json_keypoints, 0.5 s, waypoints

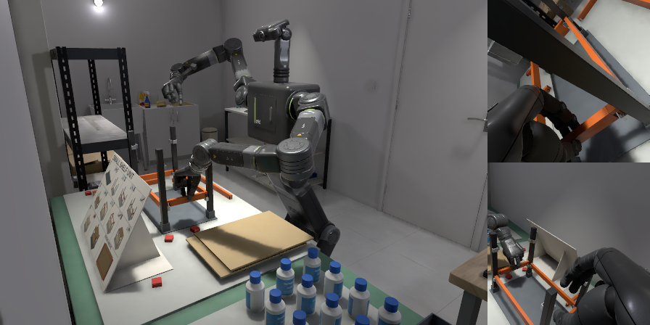R 299 -375 411, 0 54 -84, 82 48 31, 29, tips 15 25 124, 24 68 125, 6 69 125, -10 40 66, -21 39 59. L 431 46 125, 19 -3 -98, -8 100 -4, 6, tips 15 -35 124, 24 -55 126, 6 -56 125, -10 -41 57, -21 -38 54. Base. Camera 821 1093 598, -49 -82 -30, -86 51 0
{"right": {"points": [298.8, -440.2, 511.2, 279.3, -386.7, 402.9, 319.1, -363.3, 418.2], "thumb": [14.6, 24.9, 124.3], "index": [23.5, 68.4, 125.1], "middle": [6.0, 68.8, 125.0], "ring": [-9.5, 40.4, 65.8], "little": [-21.5, 38.9, 59.2]}, "left": {"points": [408.0, 50.0, 242.9, 430.4, 59.2, 124.6, 432.3, 33.7, 125.8], "thumb": [14.9, -34.8, 124.3], "index": [24.5, -54.9, 125.6], "middle": [6.1, -56.1, 124.8], "ring": [-9.5, -40.7, 57.3], "little": [-20.6, -38.3, 53.8]}, "base": [0.0, 0.0, 0.000]}

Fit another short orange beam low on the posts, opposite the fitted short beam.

{"right": {"points": [298.7, -439.9, 511.4, 279.2, -386.5, 402.9, 319.0, -363.1, 418.2], "thumb": [14.8, 25.5, 124.6], "index": [23.6, 68.1, 125.1], "ring": [-9.5, 40.5, 65.8], "little": [-21.4, 38.3, 59.2]}, "left": {"points": [408.3, 50.0, 229.9, 430.8, 56.4, 111.8, 432.3, 36.4, 112.7], "thumb": [18.3, -54.9, 117.2], "index": [21.9, -44.9, 121.6], "middle": [5.5, -47.1, 120.2], "ring": [-9.7, -40.8, 56.9], "little": [-20.5, -38.7, 53.5]}}
